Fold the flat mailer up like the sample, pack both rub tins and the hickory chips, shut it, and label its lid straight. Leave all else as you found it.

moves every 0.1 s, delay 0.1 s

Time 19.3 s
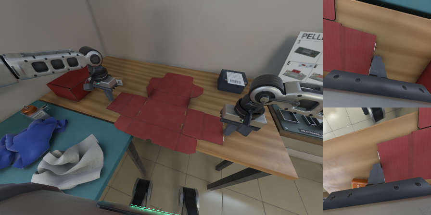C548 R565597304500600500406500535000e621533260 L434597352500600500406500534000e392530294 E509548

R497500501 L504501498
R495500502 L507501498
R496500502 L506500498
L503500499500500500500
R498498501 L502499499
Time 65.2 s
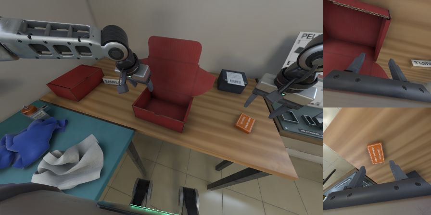C548 R588575314512598514426500567068e625520250 L480573346516591539408500538068e403514301 E509548

hold
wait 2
R500499500 L500499501
hold
hold
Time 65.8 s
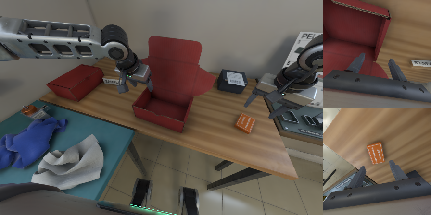C548 R587575314512598514427500568068e625520250 L480573346516591539408500538068e403514301 E509548

hold
R500518501500499500512
R501535501
R501540501
R501537501
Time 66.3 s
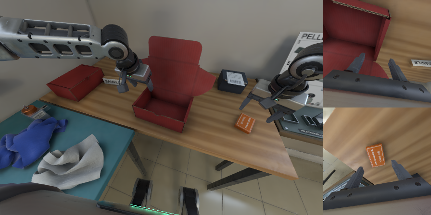C548 R588582314512598514426500567080e625523250 L480573346516591539408500538068e403514301 E509548

R500529500
R500520500e499504503
R500510500500500500500e499499502
hold
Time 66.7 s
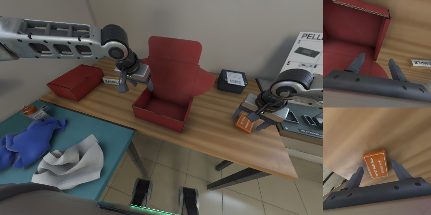C548 R588595315512598514426500567080e624527252 L480573346516591539408500538068e403514301 E509548

hold
hold
R500500500500500500474
hold
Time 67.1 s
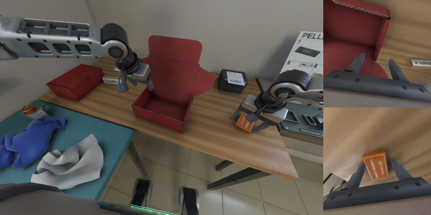C548 R588596315512598514426500567080e624526252 L480572346516591539408500538068e403514301 E509548

hold
hold
R500497500
R500481500 L497499498499500500500
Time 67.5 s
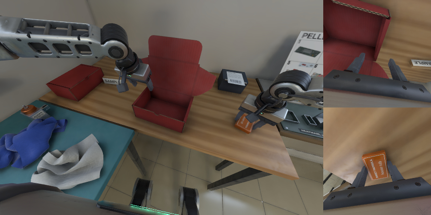C548 R588596315512598514426500567056e624526252 L480572346516591539408500538068e403514301 E509548

R499464500 L493498497
R497454499500499500500 L490497496498500501500
R493452496500498500500 L488497496497500501500
R480460491500495500500 L486497496497500501500
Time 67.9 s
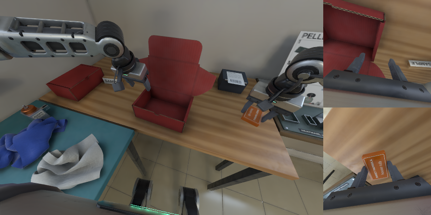C548 R587579314512598514425500567056e625522250 L476571345515592537408500538068e401514300 E509548

R466471485499492500500 L485497495497500501500
R457483482499490500500e492487515 L485496495497500502500
R453491483500489500500e488487521 L485496495497500502500
R450497490500490500500e483488530 L485496495497500501500
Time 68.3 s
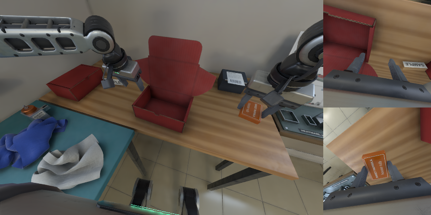C548 R571568308510598515417500556056e623517253 L470570343513594533408500538068e397515296 E509548

R449499499500492500500e476488537 L485497495497500501500
R450500509500495500500 L486496496497500501500
R452502516500497501500 L485496495497500501500
R452503520500497501500 L485496495497500502500
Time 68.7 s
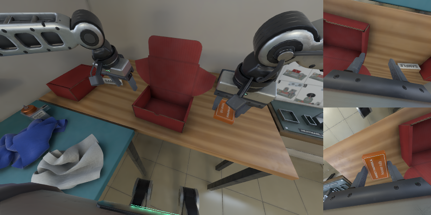C548 R549568309509598516412500547056e612511269 L463568340512595528408500538068e393515293 E509548

R452503521500497500500 L486497495497500502500
R453503522500498500500 L485496496497500501500
R453503522500498501500e457498527 L485496495496500501500
R453503521500497501500 L485496495496500501500
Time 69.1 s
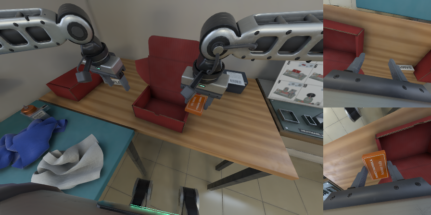C548 R528569318508598516410501544056e594511285 L457566338510597524408500538068e389515289 E509548

R454503521501497500500 L485496495497500502500
R453502522501498500500 L485497495497500502500
R453502522500498500500 L486497495497500501500
R454503522500497501500 L486496496497500501500
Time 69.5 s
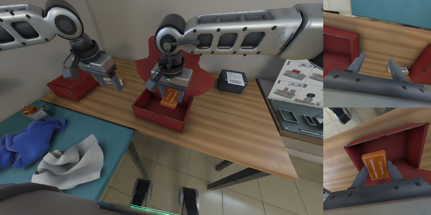C548 R506571327508598516409501541056e573511295 L450565336508598519408500539068e386516286 E509548

R458502520501497501500 L488496496
R475501512 L493498497499500501500
hold
R502500502
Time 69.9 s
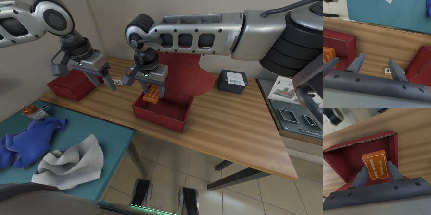C548 R492572333507598516408500538056e555514298 L446564334507598516408500539068e385517283 E509548

hold
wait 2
R501499501
hold
hold
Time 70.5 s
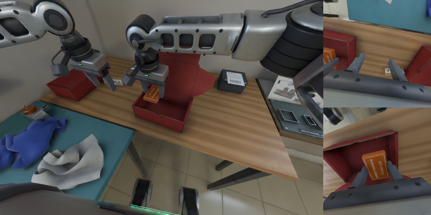C548 R492572334507598517408500538056e555514298 L446564334506598516408500539068e384517283 E509548

hold
R501521500
R500541500
R500546500
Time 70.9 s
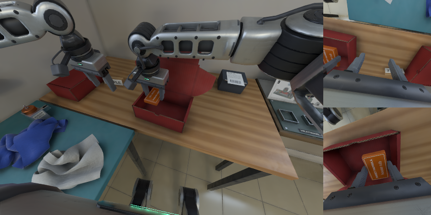C548 R493578334507598517408500538056e556516298 L446564335506598516408500539068e384517283 E509548

R500541500
R500532500
R500521500
R500509500
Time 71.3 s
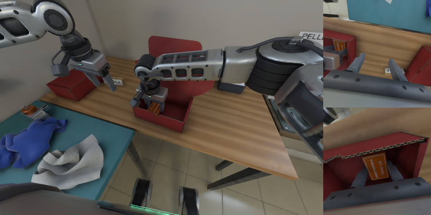C548 R493594334507598517408500538056e555525299 L446564334506598516408500539068e384517283 E509548

R500502500
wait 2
R500501500500500500512
hold
R500501500
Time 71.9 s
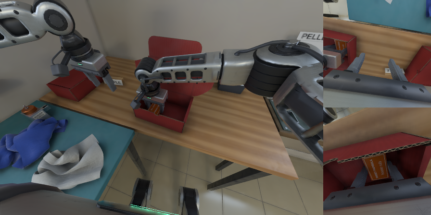C548 R493596334507598517408500538067e554526299 L446564335506598516408500539068e384517283 E509548

hold
R500489500
R500471500
R500456500
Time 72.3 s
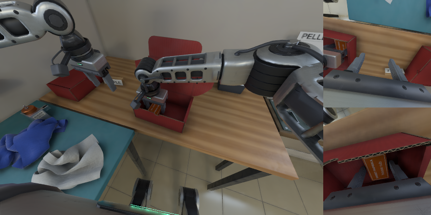C548 R493594334507598517408500538068e555525299 L446564334506598516408500539068e384517283 E509548

R500450500
R510456494499499500500 L503497496500499500500
R527469483499497500500 L507491490500497500500
R539478476500496500500 L511487485500496500500e502491500
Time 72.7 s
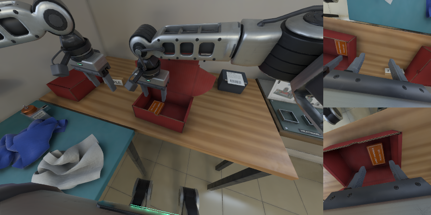C548 R494574333507598516407500538068e558515298 L446563334506598516408500538068e385516283 E509548

R543481475500496500500 L512487483500495500500e502491500
R542481475500496500500 L512488484500495500500e504491502
R542481474499496499500 L512488484499496500500
R543481474499496499500e543488477 L512487484499496500500
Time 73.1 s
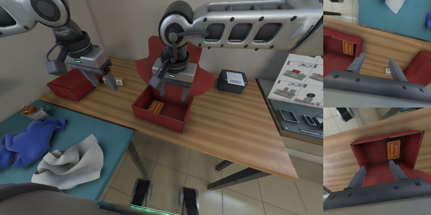C548 R512565322505598517405499532068e578509292 L451558327505598517405500531068e386513283 E509548

R543481475499495500500 L511487484500495500500
R543481475499495500500 L511487484500495500500
R542481474500496499500 L512487484500496500500
R542481474500496499500 L512487484500496500500
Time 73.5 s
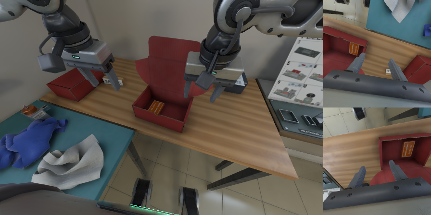C548 R531556311504598517403499525068e598506281 L456552320504598517403500525068e388509285 E509548

R542481475499496500500 L512487484500496500500
R543481475499496500500 L512487484500496500500
R542481475499496499500e531503456 L511488484499496500500
R532485480499496499500 L508491488499497500500
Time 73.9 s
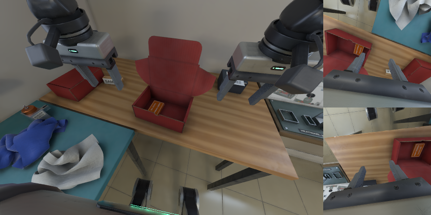C548 R550547300503598518402500519068e614507264 L462546313503598518402500518068e391504286 E509548

R515493491 L504496494500498500500
hold
hold
hold
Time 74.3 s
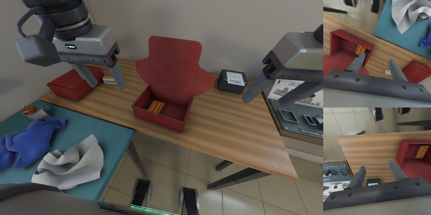C548 R558543295503598518401500515068e619507255 L464544309502598517401500515068e393501287 E509548

B500500502
B499500507
B498500516
B497500525
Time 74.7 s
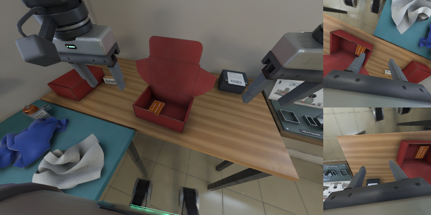C548 R558543295503598517401501515068e619507255 L464544309502598517401500515068e393501287 E509548

L499500500 B496500533
B495500540
B494500547
R499500500 B493499553
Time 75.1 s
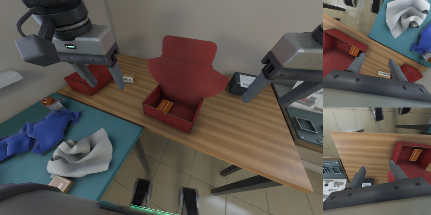C548 R558543295503598517401501515068e619507255 L464544309502598517401500515068e393501287 E509548

B492499559
B492500565
L499500500 B492500570
B491499574
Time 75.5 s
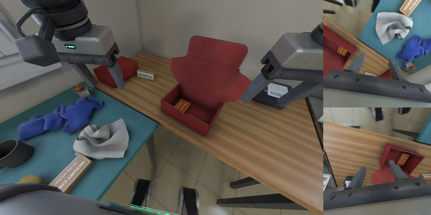C548 R558543295503598517401501515068e619507256 L464544309502598517401500515068e393501287 E509548

R500500500 B490499576
B490499578
B490499580
B490499581
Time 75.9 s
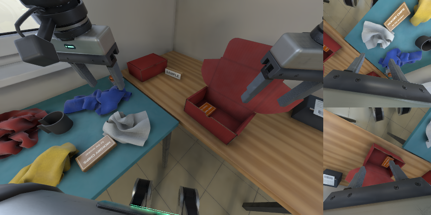C548 R558543295503598517401501515068e619507256 L464544309502598517401500515068e392502287 E509548

B490500580
B490500578
B491499576
B491499573
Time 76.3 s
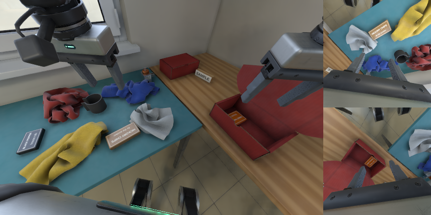C548 R558543295503598517401501515068e619507256 L464544309502598517401500515068e392502286 E509548

B491499569
B492500565
B493500560
B494500553
